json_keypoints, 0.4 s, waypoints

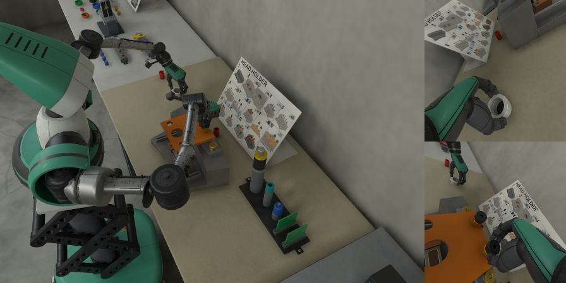R 512 50 225, 0 0 -100, 64 77 0, 26, tips 15 27 124, 24 67 126, 7 69 125, -10 41 57, -22 41 51. L 484 501 36, 0 0 -100, -65 76 0, 50, tips 16 -15 124, 25 -79 126, 7 -80 125, -10 -43 56, -22 -42 51. Base. Camera 276 -882 1168, 18 65 -74, 96 -28 -1
{"right": {"points": [511.6, 49.7, 345.3, 497.1, 31.8, 225.2, 526.8, 67.4, 225.3], "thumb": [14.7, 26.6, 123.8], "index": [24.0, 67.2, 125.6], "middle": [6.8, 68.6, 125.3], "ring": [-9.6, 41.2, 57.0], "little": [-21.7, 41.3, 51.4]}, "left": {"points": [483.7, 501.4, 156.2, 461.7, 527.9, 36.1, 506.8, 474.8, 36.3], "thumb": [15.6, -15.0, 124.3], "index": [24.5, -79.2, 125.5], "middle": [6.7, -80.2, 125.0], "ring": [-9.8, -43.5, 55.6], "little": [-22.1, -41.7, 50.9]}, "base": [0.0, 0.0, 0.000]}

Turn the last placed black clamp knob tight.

{"right": {"points": [512.5, 48.6, 344.9, 496.3, 49.0, 225.0, 528.2, 47.7, 224.9], "thumb": [16.9, 38.7, 120.8], "index": [22.4, 58.0, 123.1], "middle": [5.8, 59.7, 122.4], "ring": [-10.2, 43.6, 55.5], "little": [-21.2, 40.6, 52.4]}, "left": {"points": [483.8, 500.9, 156.1, 466.6, 521.9, 36.1, 502.0, 480.1, 36.2], "thumb": [18.8, -50.1, 114.3], "index": [22.2, -60.2, 122.3], "middle": [6.3, -62.2, 120.0], "ring": [-9.9, -43.7, 55.4], "little": [-21.7, -41.7, 50.9]}, "base": [-0.1, -0.2, -0.001]}
